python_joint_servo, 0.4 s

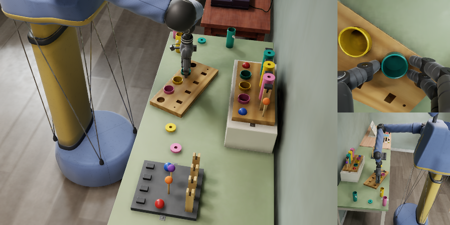R joints 82 11 -119 105 -62 -16 78, 568 70 47, 1 1 -100, -26 97 1, 53, tips 0 -38 176, 15 38 178, -15 38 178. Torso joints 873. Base. Camera 946 -1529 1353, -20 68 -70, 96 29 1
arm.servo_j([1.429, 0.187, -2.069, 1.837, -1.089, -0.281, 1.356])
arm.gripper.move(0.053)
arm.move_thumb(0.000, -0.038, 0.176)
arm.move_index(0.015, 0.038, 0.178)
arm.move_middle(-0.015, 0.038, 0.178)
torso.move(0.873)
base.move(0.000, 0.000, 0.000)

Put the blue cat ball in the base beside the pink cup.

arm.servo_j([1.465, 0.190, -2.061, 1.871, -1.103, -0.258, 1.384])
arm.gripper.move(0.054)
arm.move_thumb(0.000, -0.039, 0.176)
arm.move_middle(-0.015, 0.037, 0.178)
torso.move(0.872)
